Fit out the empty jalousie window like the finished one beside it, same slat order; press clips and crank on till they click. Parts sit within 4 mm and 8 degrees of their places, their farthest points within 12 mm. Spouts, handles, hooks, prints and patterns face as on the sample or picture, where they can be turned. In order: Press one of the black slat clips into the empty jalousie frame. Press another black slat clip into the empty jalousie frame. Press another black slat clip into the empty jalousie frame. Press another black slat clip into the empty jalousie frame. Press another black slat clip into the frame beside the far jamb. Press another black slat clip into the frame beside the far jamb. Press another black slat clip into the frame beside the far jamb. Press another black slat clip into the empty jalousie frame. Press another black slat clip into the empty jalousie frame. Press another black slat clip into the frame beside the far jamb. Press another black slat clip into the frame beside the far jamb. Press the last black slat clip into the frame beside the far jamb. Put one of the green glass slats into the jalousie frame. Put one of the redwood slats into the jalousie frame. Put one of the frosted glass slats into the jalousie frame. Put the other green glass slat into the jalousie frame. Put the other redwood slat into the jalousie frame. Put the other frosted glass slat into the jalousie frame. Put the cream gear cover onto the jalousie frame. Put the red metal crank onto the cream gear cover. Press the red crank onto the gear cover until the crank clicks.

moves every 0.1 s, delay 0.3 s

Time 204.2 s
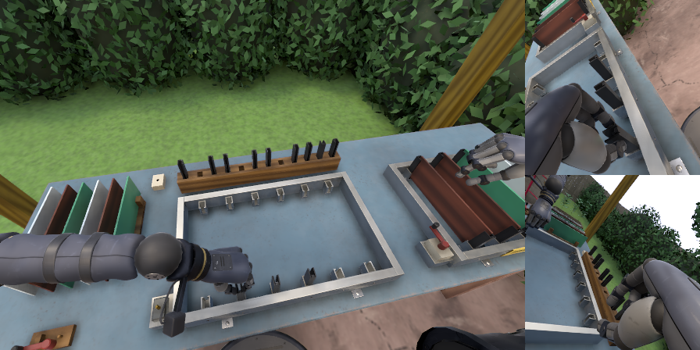C550 R611597331452587512416450521010t515529625i515564626m506544574r490540566l479539560e627589256 L485642286508599492403506476001t515465623i516442625m506455563r490457557l478458552e380580277

L499502499
L499499499
L499497499
L499496499
hold
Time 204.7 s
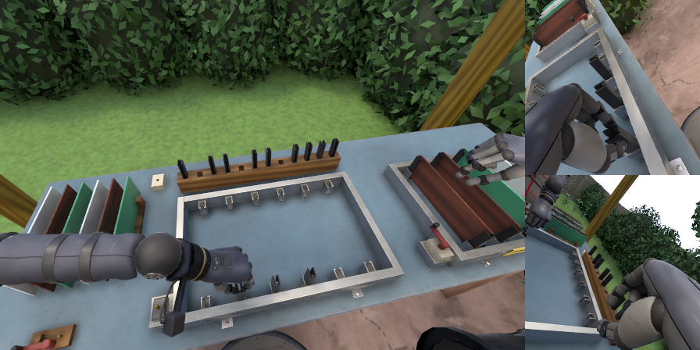C550 R611597331451587512416450521010t515529625i515564626m506544574r490540566l479539560e626589256 L485641286507599492403505476002t515465623i517442625m507455563r490457556l478458551e380579276

hold
L500498499t502478492i503523490
L500499499t501492498i501508498e500497502
L500499499t500501500i499499500e500497502
L500497498t498502500i496498500e500498501
L500490499t499503499i499497499e499494502
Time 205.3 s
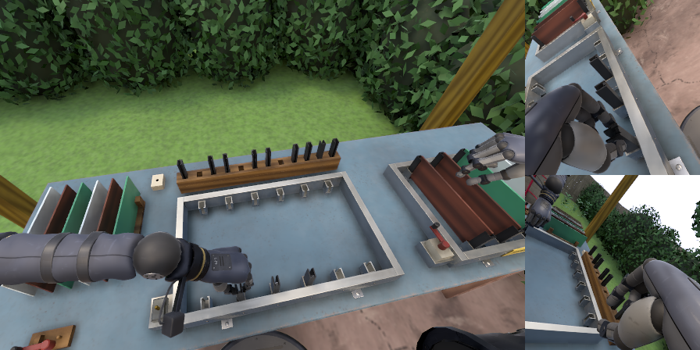C550 R611597331451587512416450521010t515529625i515564626m506544574r490540566l479539560e626589255 L485641286507599492403505475002t516465624i518441626m507455563r490457556l478458551e380579276

L500481500500499500500t500503499i499497499e498489503
L498475504500494500500
L496474509499488500500t500502500m500501503r500502502l501501502
L491480520498481499500i499499500m500501507r500501504l500501503
L486487531497475498500t499502501m500502507r500502506l501503504
